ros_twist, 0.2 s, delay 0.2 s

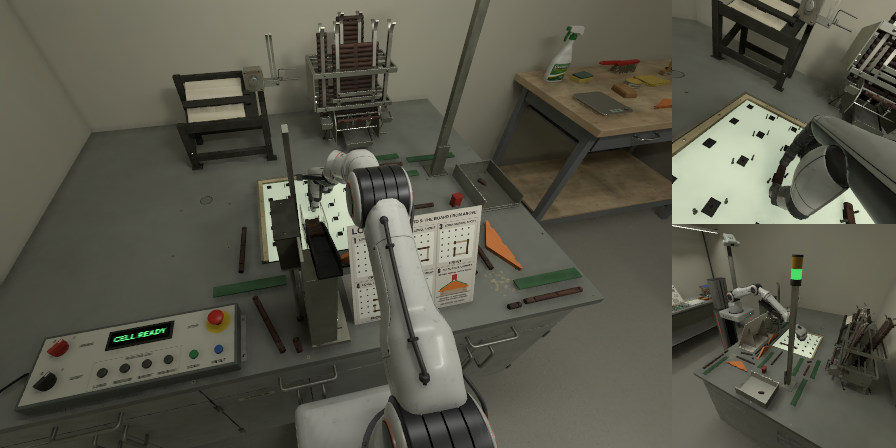R 887 48 829, -1 21 -98, 100 1 0, 18, tips 21 39 176, 21 93 178, 9 64 89, -14 60 80, -31 59 72. Base. Head -12 47. Camera 21 140 1641, 67 -14 -73, -21 -98 0

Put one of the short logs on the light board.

twist: {linear: {x: -0.010, y: 0.001, z: 0.001}, angular: {x: 0.00, y: 0.00, z: 0.00}}
gripper: {position: 0.003}
thumb: {thumb_x: 0.000, thumb_y: 0.000, thumb_z: 0.000}
index: {index_x: 0.000, index_y: 0.000, index_z: 0.000}
middle: {middle_x: 0.000, middle_y: 0.000, middle_z: 0.000}
ring: {ring_x: 0.000, ring_y: 0.000, ring_z: 0.000}
little: {little_x: 0.000, little_y: 0.000, little_z: 0.000}
cmd_vel: {linear: {x: 0.000, y: 0.000}, angular: {z: 0.00}}
head: {pan: 0.00, tilt: 0.00}
